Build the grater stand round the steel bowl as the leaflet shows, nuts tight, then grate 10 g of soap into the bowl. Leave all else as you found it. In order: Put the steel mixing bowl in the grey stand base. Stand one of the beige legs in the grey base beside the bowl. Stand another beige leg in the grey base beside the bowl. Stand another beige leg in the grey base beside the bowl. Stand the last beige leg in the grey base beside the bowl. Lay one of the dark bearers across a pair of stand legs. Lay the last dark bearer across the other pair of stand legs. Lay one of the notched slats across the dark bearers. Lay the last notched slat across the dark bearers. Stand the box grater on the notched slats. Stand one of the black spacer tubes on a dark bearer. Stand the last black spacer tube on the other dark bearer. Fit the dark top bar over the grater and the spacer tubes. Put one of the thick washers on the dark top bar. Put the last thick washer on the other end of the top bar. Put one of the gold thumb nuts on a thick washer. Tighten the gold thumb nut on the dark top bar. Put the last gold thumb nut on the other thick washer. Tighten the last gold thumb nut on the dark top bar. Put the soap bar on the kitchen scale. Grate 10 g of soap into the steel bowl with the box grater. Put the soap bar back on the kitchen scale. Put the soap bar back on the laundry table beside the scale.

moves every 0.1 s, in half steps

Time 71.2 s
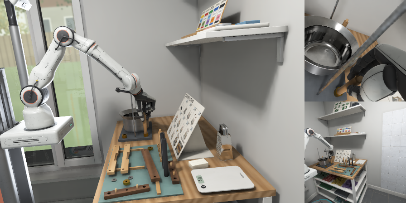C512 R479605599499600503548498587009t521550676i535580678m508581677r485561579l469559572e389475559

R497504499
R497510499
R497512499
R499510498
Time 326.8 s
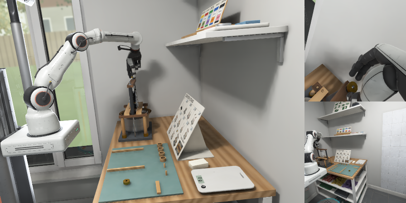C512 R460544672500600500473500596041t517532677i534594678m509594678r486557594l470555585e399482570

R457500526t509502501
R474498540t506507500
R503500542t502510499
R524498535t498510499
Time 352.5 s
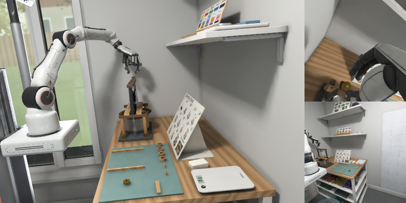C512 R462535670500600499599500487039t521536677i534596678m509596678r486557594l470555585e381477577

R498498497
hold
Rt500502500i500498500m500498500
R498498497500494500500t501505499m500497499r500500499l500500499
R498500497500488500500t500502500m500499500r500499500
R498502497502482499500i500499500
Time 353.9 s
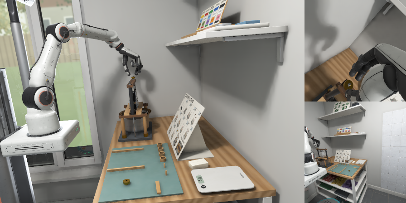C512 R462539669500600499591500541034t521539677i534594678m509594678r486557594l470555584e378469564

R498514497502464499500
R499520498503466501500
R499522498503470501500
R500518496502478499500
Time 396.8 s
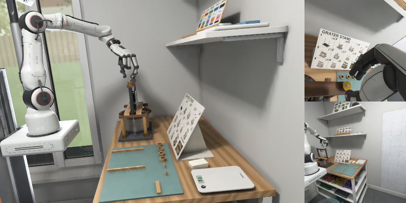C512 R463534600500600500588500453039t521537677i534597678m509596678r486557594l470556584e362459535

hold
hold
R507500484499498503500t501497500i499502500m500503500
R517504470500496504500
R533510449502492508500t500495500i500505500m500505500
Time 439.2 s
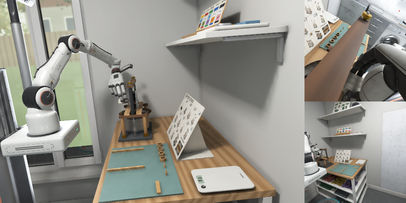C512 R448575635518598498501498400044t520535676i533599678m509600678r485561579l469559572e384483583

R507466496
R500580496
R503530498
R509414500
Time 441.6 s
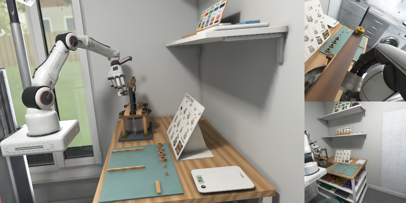C512 R448567635518598499501499400044t520535676i533599678m509600678r485561579l469559572e383480580

R501622497
R503532498
R510414497
R507466496
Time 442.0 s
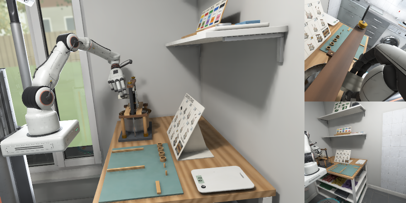C512 R448569635518598499501499400044t520535676i533599678m509600678r485561579l469559572e384481581

R501578497
R504530500
R511416499
R507466496
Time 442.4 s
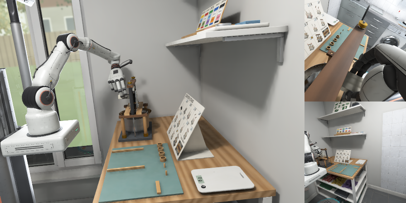C512 R448569635518598500501499400044t520535676i533599678m509600678r485561579l469559572e384481581

R502578495
R504530500
R510414501
R507466496
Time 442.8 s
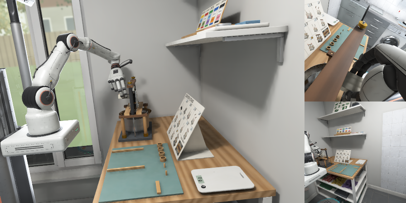C512 R448569635518598500501499400044t520535676i533599678m509600678r485561579l469559572e384481581

R502582495
R504530500
R509416500
R507466496
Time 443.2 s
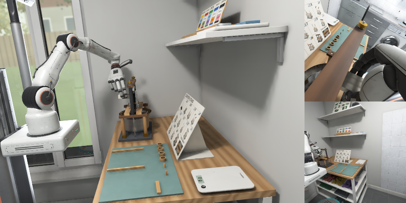C512 R448569635518598500501499400044t520535676i533599678m509600678r485561579l469559572e384481581

R502580495
R504528500
R509414500
R507464496
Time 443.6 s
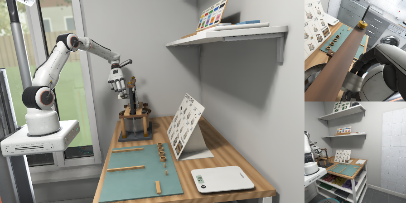C512 R448569635518598500501499400044t520535676i533599678m509600678r485561579l469559572e384481581

R502580495
R504528500
R509416500
R507466496
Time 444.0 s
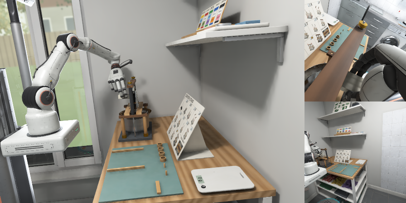C512 R448571635518598499501498400044t520535676i533599678m509600678r485561579l469559572e384481581

R502578495
R504530500
R510414501
R507468496
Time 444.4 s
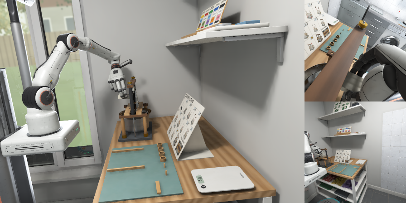C512 R448571635518598499501498400044t520535676i533599678m509600678r485561579l469559572e384481581

R502578495
R504526500
R509416500
R507466496t506535489m499483494
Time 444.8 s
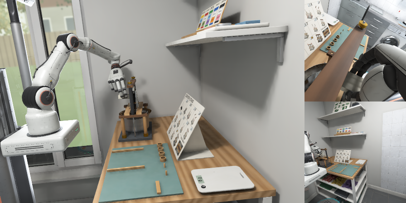C512 R448569635518598500501499400044t520535676i533599678m509600678r485561579l469559572e384481581

R502578495
R504530500
R509414500
R505468497
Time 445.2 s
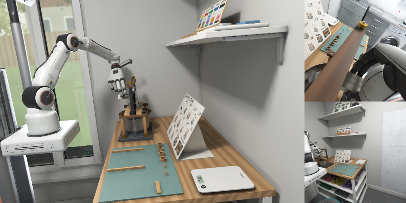C512 R448569635518598500501499400044t520535676i533599678m509600678r485561579l469559572e384481581

R500580496
R504528500
R509414500
R507466496
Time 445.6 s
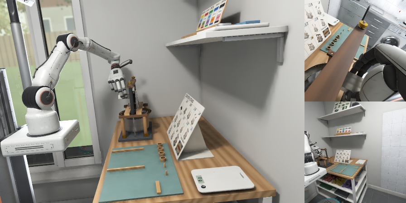C512 R448569635518598500501499400044t520535676i533599678m509600678r485561579l469559572e384481581

R500578496
R503528498
R509416500
R507466496
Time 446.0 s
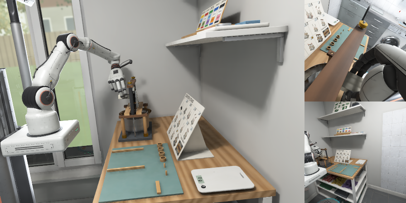C512 R448569635518598500501499400044t520535676i533599678m509600678r485561579l469559572e384481581

R500578496
R503528498
R509416500
R505464497
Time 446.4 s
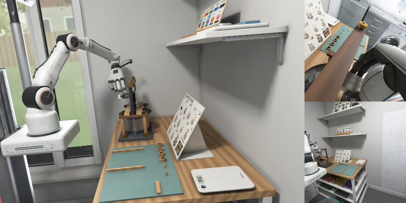C512 R449569635518598500501499400044t520535676i533599678m509600677r485561579l469559572e384481581

R500582496
R504530500
R509412500
R507464496
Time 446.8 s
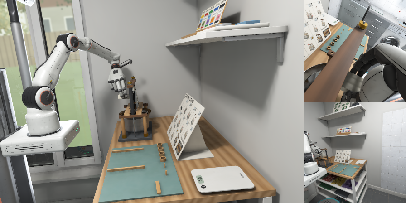C512 R449569635518598500501499400044t520535676i533599678m509600677r485561579l469559572e384481581

R500578496
R503530498
R509416500
R505466497
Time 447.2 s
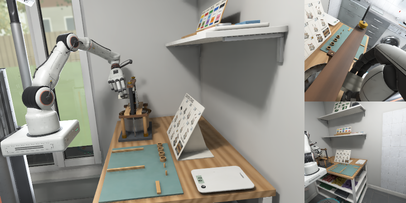C512 R449569635518598500501499400044t520535676i533599678m509600677r485561579l469559572e384481581

R500578496
R503528498t504536489
R509414500
R505464497
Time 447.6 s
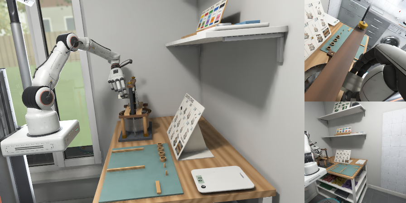C512 R448571635518598499501499400044t520535676i533599678m509600678r485561579l469559572e384481581

R500582496
R503530498
R509416500
R505466497
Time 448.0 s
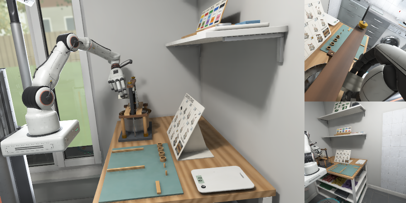C512 R449569635518598500501499400044t520535676i533599678m509600678r485561579l469559572e384481581

R500578496
R503528498
R509414500
R505466497
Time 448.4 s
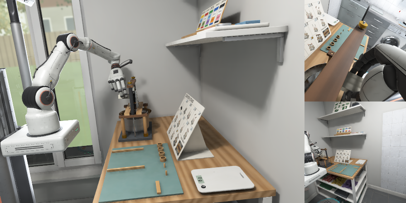C512 R449569635518598500501499400044t520535676i533599678m509600678r485561579l469559572e384481581

R500580496
R503530498
R509416500
R505464497
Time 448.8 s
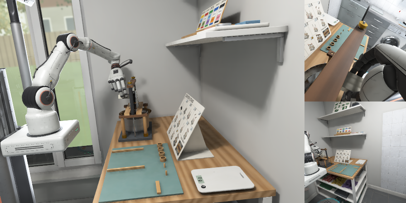C512 R449569635518598500501499400044t520535676i533599678m509600678r485561579l469559572e384481581

R498594497
R497606499
R502540499
hold
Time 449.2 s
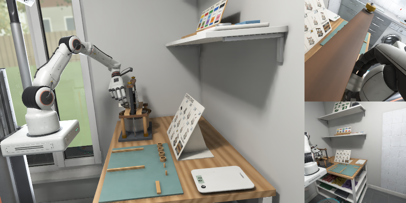C512 R448585635518598498501498400044t520535676i533599678m509600677r485561579l469559572e385485584

hold
hold
R498486497
R491468496
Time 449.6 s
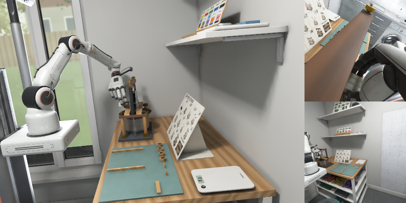C512 R447584635518598499502499400044t520535676i533599678m509600678r485561579l469559572e385484584

R492438498
R495416498
R502416499
R502432499
